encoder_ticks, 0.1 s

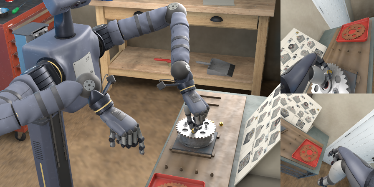R joints 119 81 -101 127 77 -76 48, 460 -323 1102, 0 0 -100, 100 0 0, 56, tips 15 -1 125, 15 95 126, 6 44 74, -10 40 65, -22 39 59. L joints 110 29 -121 106 67 -39 58, 551 39 969, 1 0 -100, -83 55 -1, 1, tips 15 -36 124, 16 -59 125, 6 -44 64, -9 -41 56, -22 -41 51. Torso joints 697. Base. Camera 939 -1207 1826, -38 79 -48, 91 42 -4
3407,2967,898,3494,2929,1183,2594,56,15,-1,125,15,95,126,6,44,74,-10,40,65,-22,39,59,3298,2375,667,3253,2814,1604,2713,1,15,-36,124,16,-59,125,6,-44,64,-9,-41,56,-22,-41,51,697,0,0,2048

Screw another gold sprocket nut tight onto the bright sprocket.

3407,2967,898,3494,2929,1183,2595,56,15,-1,125,15,96,126,6,44,73,-10,40,66,-21,38,59,3302,2373,671,3249,2829,1596,2713,0,15,-37,124,16,-59,126,6,-44,65,-9,-41,57,-22,-41,52,697,0,0,2048
